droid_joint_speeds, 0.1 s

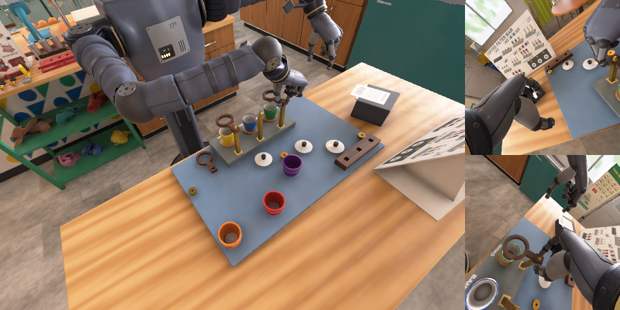R joints 84 2 -80 75 95 -63 -18, 495 171 153, -3 0 -100, 3 100 0, 13, tips 16 27 124, 16 63 125, 7 45 63, -10 43 56, -22 42 51. L joints 75 85 -65 124 72 -71 41, 470 361 195, 0 0 -100, -100 0 0, 41, tips 15 -8 124, 15 -85 126, 7 -44 74, -10 -41 66, -21 -39 59. Torso joints 699. Base. Camera 860 -269 589, -54 32 -78, 61 78 -10

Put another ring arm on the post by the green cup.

[0.00, 0.00, 0.00, 0.00, 0.00, 0.00, 0.00, 0.80, 0.000, -0.017, 0.000, 0.001, 0.037, 0.000, 0.000, 0.000, 0.020, 0.001, -0.012, 0.021, 0.000, 0.000, 0.000, 0.00, 0.00, 0.00, 0.00, 0.00, 0.00, 0.00, 0.57, 0.000, 0.000, 0.000, 0.000, 0.000, 0.000, 0.000, 0.000, 0.000, 0.000, 0.000, 0.000, 0.000, 0.000, 0.000, 0.000, 0.000, 0.000, 0.00]
